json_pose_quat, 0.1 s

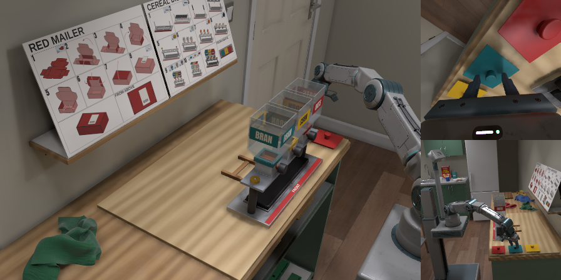R 632 -428 52, 24 25 -94, -72 70 0, 48. Base. Camera 52 1110 967, 46 -71 -54, -82 -56 4
{"arm": {"position": [0.632, -0.428, 0.052], "rotation": [0.162, -0.383, 0.907, 0.071], "gripper": 0.048}, "base": [0.000, 0.000, 0.000]}

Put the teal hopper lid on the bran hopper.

{"arm": {"position": [0.634, -0.425, 0.043], "rotation": [0.162, -0.383, 0.907, 0.070]}}
